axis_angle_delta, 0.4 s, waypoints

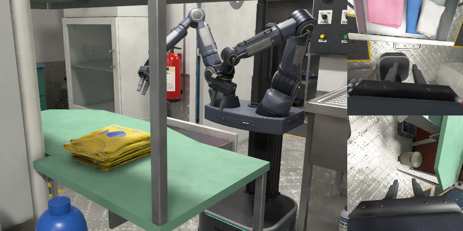R 399 -446 911, 57 9 -82, 81 13 58, 37. L 426 58 913, 0 -27 -96, -1 -96 27, 39. Base. Camera 1676 923 1267, -72 -64 -26, -67 75 0

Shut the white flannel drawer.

right position: 0.0 0.0 0.0
base: -5.2 0.0 0.0
